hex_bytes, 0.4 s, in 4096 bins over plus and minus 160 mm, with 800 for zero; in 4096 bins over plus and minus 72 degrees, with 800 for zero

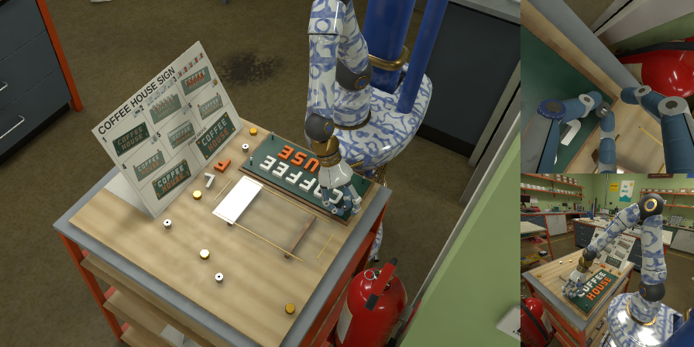R 242 1157 796, 34 86 -37, -36 -25 -90, 23, tips 0 -16 147, 23 13 146, -14 9 148. Base. Camera 1209, 1 79 62, 100 -1 0

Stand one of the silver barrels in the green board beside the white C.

8048037F9800800800D1180078B822800800800795886843800800800
